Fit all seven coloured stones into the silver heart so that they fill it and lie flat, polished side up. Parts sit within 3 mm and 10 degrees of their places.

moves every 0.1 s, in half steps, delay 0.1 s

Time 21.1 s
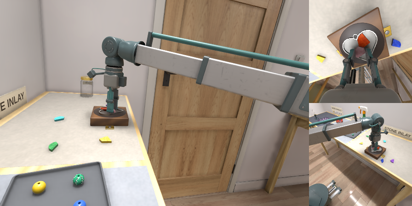C516 R462558406500600500515500599029e485504397

R500498500
R498488502500502500500
R495476510500506500500
R488470535500522500500
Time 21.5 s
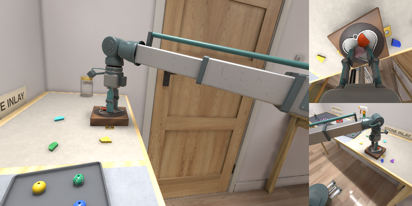C516 R462558406500600500515500599034e485503397

R480472565500540500511
R468484600500562500500
R459496628500578500500
R454510644500588500500
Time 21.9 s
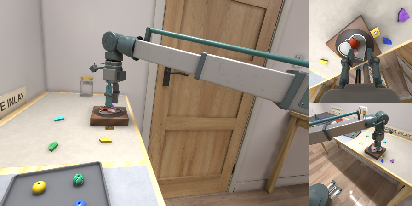C516 R459553415500600500533500594040e482499405

R452520646500590500500
R456528634500584500500
R464532614502572500500
R473534585502552500500
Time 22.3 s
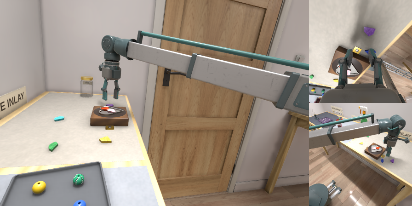C516 R452555438500600499573500568045e473501426

R483534557502536500500
R490532530
R495526514500510500500
hold
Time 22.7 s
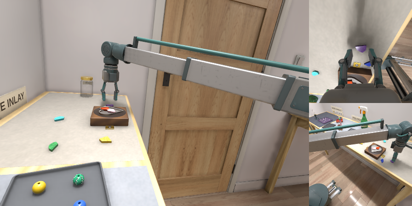C516 R448561449500600500588500548045e469506436

hold
R500502500
hold
hold
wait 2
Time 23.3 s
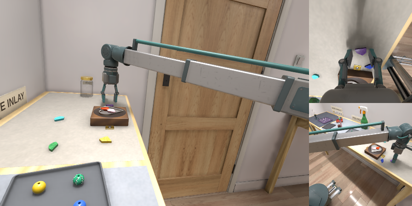C516 R448563449500600500589500546045e469508437

R500508500
R500516502500498500500
R500520502
R500520502
R500516500
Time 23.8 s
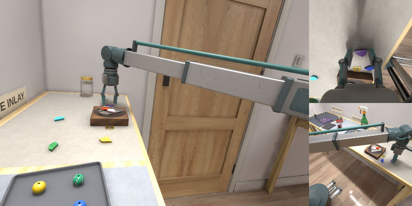C516 R448565450500600500588500547045e469509437

R500514500
hold
hold
hold
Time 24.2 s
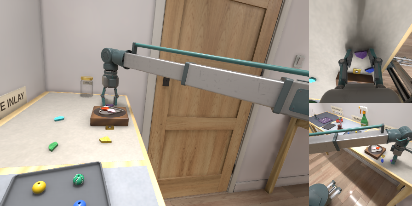C516 R448567450500600500588500547045e469511437

R500500500500500500485
hold
hold
hold
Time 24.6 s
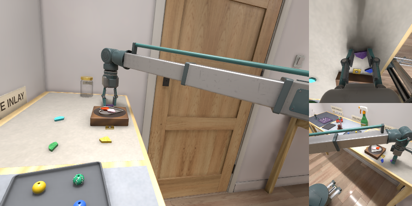C516 R448567450500600500588500547037e469512437

hold
hold
R500500500500500500493
R500500500500500500504
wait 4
R502484496500504500500
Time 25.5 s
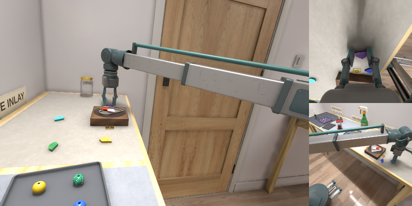C516 R448567450500600500588500547035e469512437

R505468488500510500500
R514444465500530500500
R524430437500552500500
R536430402500582500500
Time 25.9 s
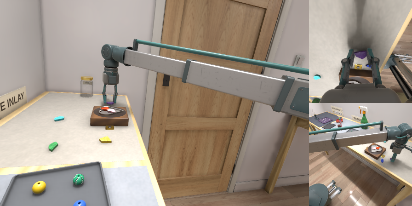C516 R449562447500600500592500539035e470508435

R545440376500604500500
R549464369500610500500
R547482378500604500500
R538502402500584500500
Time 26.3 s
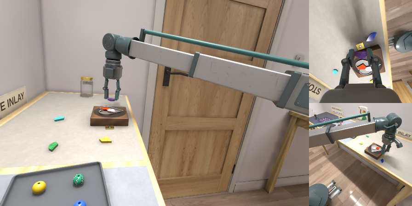C516 R456553428500600500599500486035e477499419

R526514429500562500500
R514518457500540500500
R509518476500522500500
R505514490
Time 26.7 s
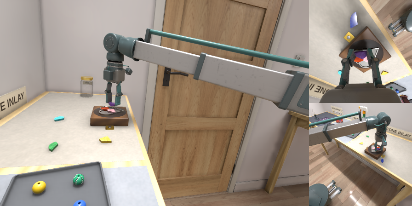C516 R460554417500600501588500453035e483500406

R502508496498504500500
hold
hold
R500500500500500500500
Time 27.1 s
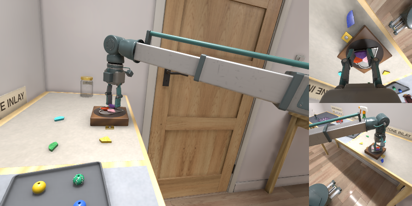C516 R461556416500600500587500451035e483502405

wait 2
R500502500
R500504500
R500508500
R500508498
R498506496
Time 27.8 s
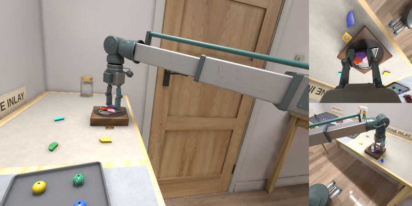C516 R461557416500600500587500451035e483502405

R498502494
R498502496
R498504498
hold
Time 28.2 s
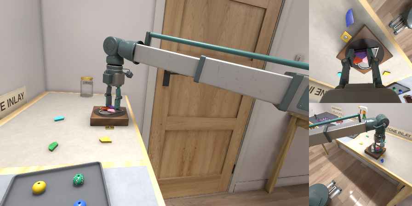C516 R460557415500600500587500451035e483503405

R500506500
hold
hold
hold
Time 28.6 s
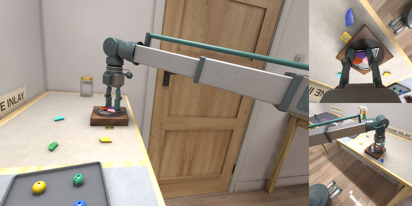C516 R460558415500600500587500451035e483504405

R500500500500500500510
R500500500500500500505
hold
hold
R498498500
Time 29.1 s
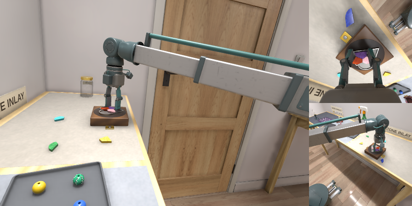C516 R460558415500600500587500451040e483504405

R496486498
R488474493
R463468482500504500500
R432472466500508500495
R395486450500512500500
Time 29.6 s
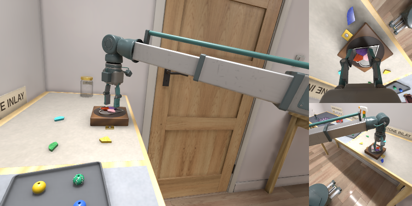C516 R459555414500600500587500450040e481501404

R371498439500516500500
R356510430500518500500
R354518430500518500500
R363526434500516500500
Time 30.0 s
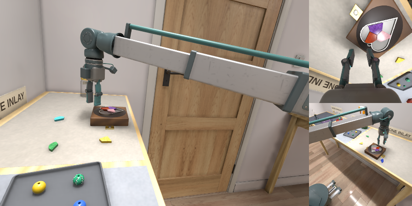C516 R440553405500600500583500444035e463499397

R381530443500514500500
R410534457500510500500
R438536468500508502500
R467532482
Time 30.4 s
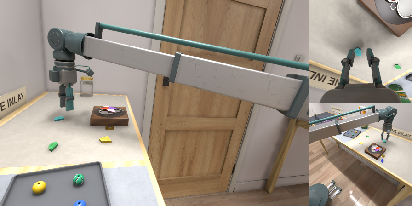C516 R420558396501600500578500437035e443503388

R484526491
hold
R498508500500500500500
hold
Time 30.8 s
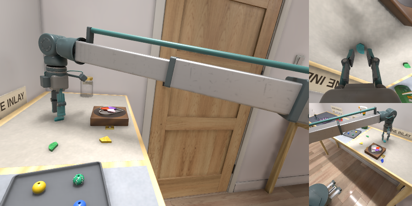C516 R416562393500600500576500435035e440507387

hold
R500500500
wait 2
R500508500
R500514500
R500520500
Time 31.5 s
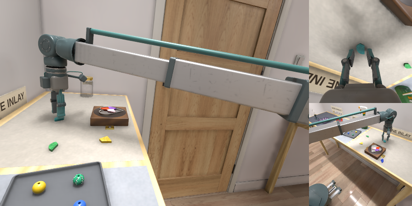C516 R416563394500600500576500436035e439508387

R500520500
R500518500
R500514500
hold
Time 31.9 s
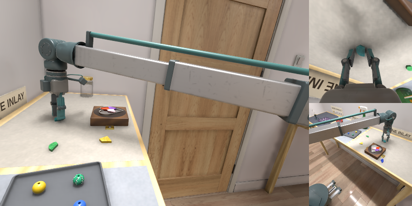C516 R415566394500600500576500436035e439511387

hold
R500500500500502500485
hold
hold
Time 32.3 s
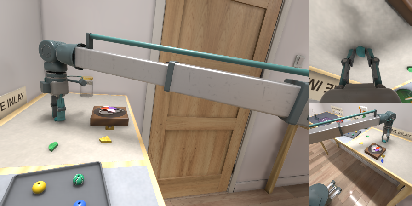C516 R415567394500600500576500435035e439511387

hold
hold
hold
R500500500500500500493
R500500500500500500504
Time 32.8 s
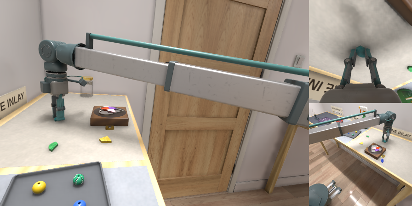C516 R415567394500600500576500435024e439511387

hold
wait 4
R504484500500498500500
R514466503
R542444508500494500500
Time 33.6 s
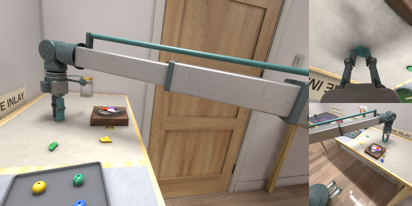C516 R416566394500600500576500435024e440511387

R575430514500488500500
R613432522500482500500
R639442528500480500500
R645464530500478500500
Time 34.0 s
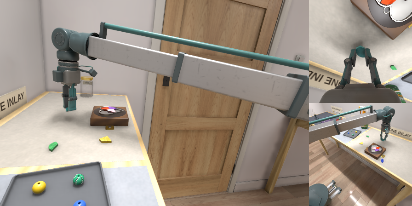C516 R425557395500600500579500439024e449502388

R637482528500480500500
R611500522500484498500
R581514517500488498500
R550520509500492498500
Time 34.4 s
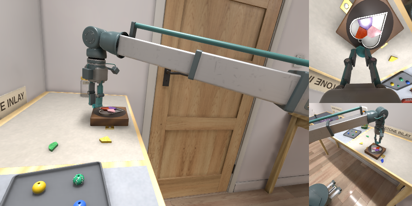C516 R449553400499600500586501449024e471499392

R528520506
hold
hold
hold
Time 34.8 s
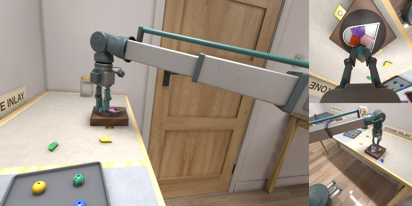C516 R454555401500600500587500452024e477501392

R500502500
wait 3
R500502500500498500500
R500506500
R500508500
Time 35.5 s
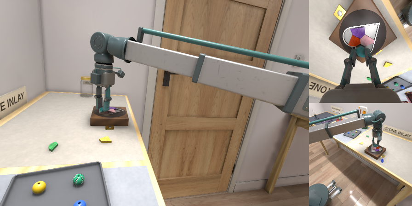C516 R454556401500600500588500452024e477502392

R500508500
R502504502
R504502504
R504502504
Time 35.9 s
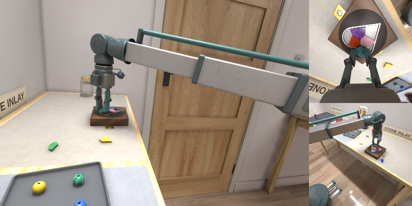C516 R454557401500600500588500452024e477503392

R502504502
R500506500
R500506500
hold
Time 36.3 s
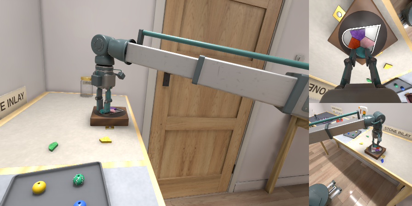C516 R454558402500600500588500452024e478503393

hold
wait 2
R500502500500500500510
R500502500500500500505
hold
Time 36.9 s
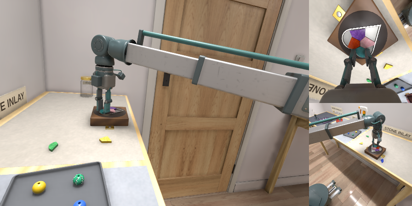C516 R455558402500600500588500452026e478504393

hold
R500494498
R498482496
R493464480500494500500
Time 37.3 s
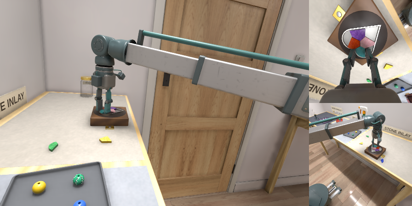C516 R454558402500600500588500452029e478504393

R484450455500486500500
R474452420500476500500
R462466390500468500500
R455486367500462500500
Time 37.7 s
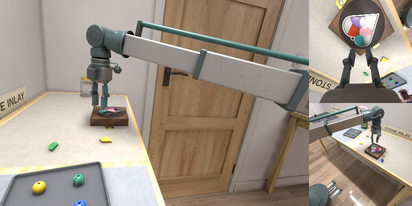C516 R452551394500600500592500460029e476498388

R452506357500460500500
R452522353498458500500
R452536355498458500500
R455542367498462500500
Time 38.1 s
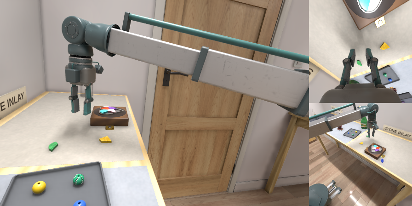C516 R444551371500600500598500481029e469497368

R460546384500466500500
R469544410500474500500
R478540435500480500500
R486532457
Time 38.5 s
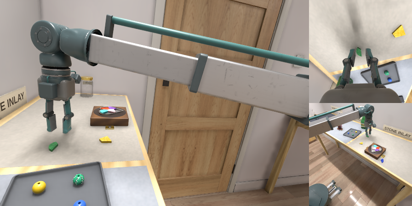C516 R438558353500600500600500499029e463503351

R491526475500492500500
R497518488
R498510494
hold
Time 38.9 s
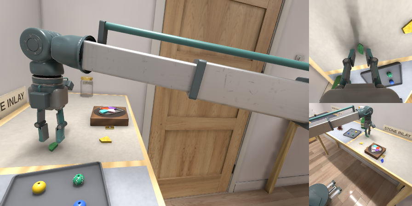C516 R437563349500600501600500504029e461508346

hold
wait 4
R500508500
R500514500
R500520500
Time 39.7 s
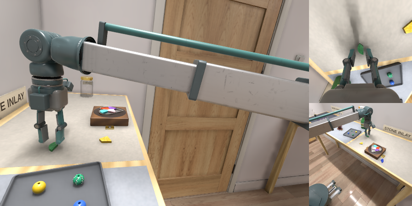C516 R437563348500600500600500504029e461508345

R500520500
R500516500
R500512500
R500508500
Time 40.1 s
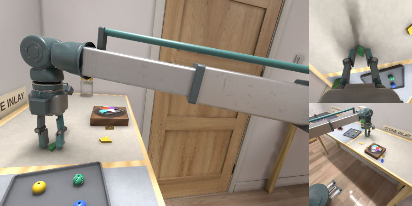C516 R437566348500600500600500504029e461511345

hold
R500502500498498500483
hold
hold
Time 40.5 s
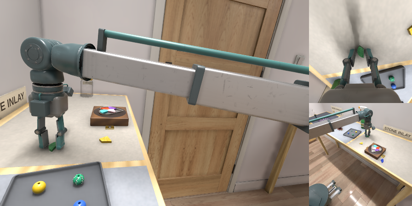C516 R437567348500600500600500505028e461512346

R500500500500500500500
hold
hold
R500500500500500500493
hold
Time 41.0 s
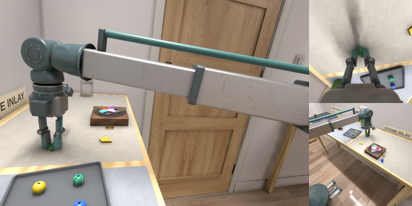C516 R437567348500600500600500505017e461512346

R500500500500500500504
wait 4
R502484504500502500500
R503468514500506500500
R510450545500520500500
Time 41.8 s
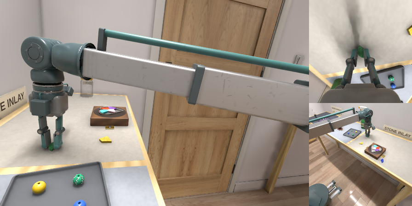C516 R437566349500600500600500504017e461511346

R518442581500536500500
R527444620500554500500
R534450646500566500500
R537462660500574500500
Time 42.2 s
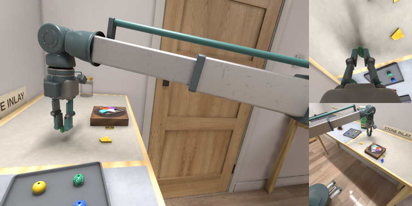C516 R440557362500600500599500484017e463504355

R539468666500576500500
R539476668502578500500
R539482668502576500500
R537490658502572500500
